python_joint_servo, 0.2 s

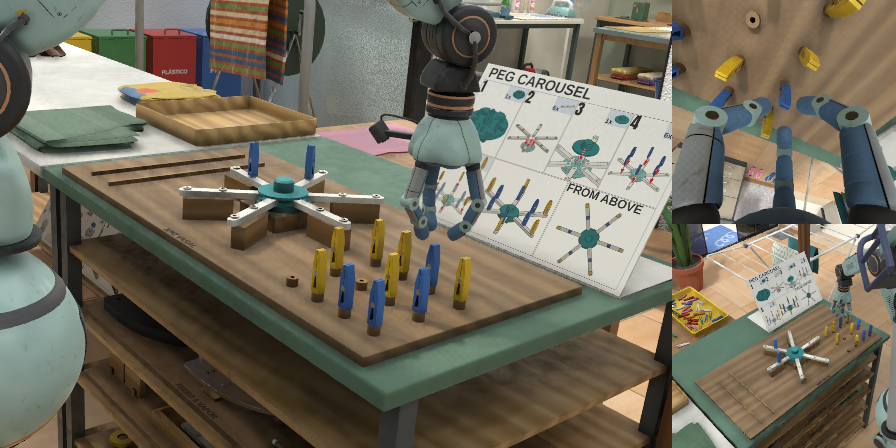R joints 21 32 92 4 49 -23, 495 -197 949, 1 0 -100, 100 -1 1, 31, tips 0 -23 146, 20 11 147, -20 12 146. Torso joints 285. Base. Camera -295 -907 1302, 62 71 -32, 77 -63 8
arm.servo_j([0.372, 0.564, 1.603, 0.062, 0.848, -0.402])
arm.gripper.move(0.031)
arm.move_thumb(0.000, -0.023, 0.146)
arm.move_index(0.020, 0.011, 0.147)
arm.move_middle(-0.020, 0.012, 0.146)
torso.move(0.285)
base.move(0.000, 0.000, 0.000)

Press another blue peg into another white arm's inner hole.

arm.servo_j([0.370, 0.599, 1.612, 0.065, 0.804, -0.414])
arm.gripper.move(0.026)
arm.move_thumb(0.000, -0.020, 0.146)
arm.move_index(0.017, 0.009, 0.147)
arm.move_middle(-0.017, 0.010, 0.146)
